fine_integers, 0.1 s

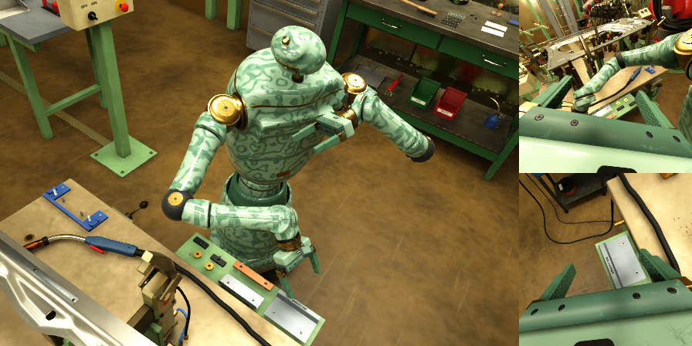R 591 -163 813, 57 19 -80, 33 -94 1, 110. L 355 -85 1128, 10 -95 -29, -91 3 -41, 110. Base. Camera 1022 -630 1824, -61 37 -70, 42 90 11
59132,-16276,81294,-28468,-4828,-9599,11000,35456,-8528,112780,12449,-17465,13800,11000,0,0,0

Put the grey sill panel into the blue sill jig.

59128,-16254,81308,-28470,-4829,-9604,11000,35439,-8505,112789,12447,-17465,13806,11000,607,29,-43
